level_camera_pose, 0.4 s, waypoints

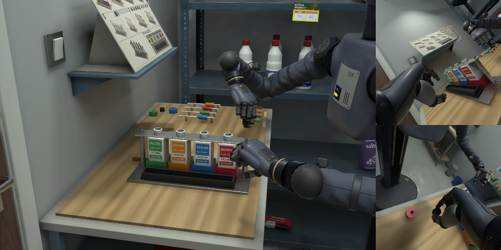R 200 486 1309, 0 100 1, 41 0 -91, 8, tips 15 31 124, 15 63 125, 7 45 64, -10 42 57, -22 41 52. L 129 461 936, -48 64 60, 40 77 -50, 24, tips 15 -20 124, 15 -74 126, 7 -43 74, -10 -40 66, -22 -39 60. Base. Camera 610, 0 35 94, 100 1 0
R550621577500600501541500409008t500500500i500500500m500500500r500500500l500500500 L532615484452564560540577450024t500500500i500500500m500500500r500500500l500500500 B500500500

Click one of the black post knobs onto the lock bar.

R546613555500600500536500407000t501510497i502490497m500500501r500501499 Lm499500500
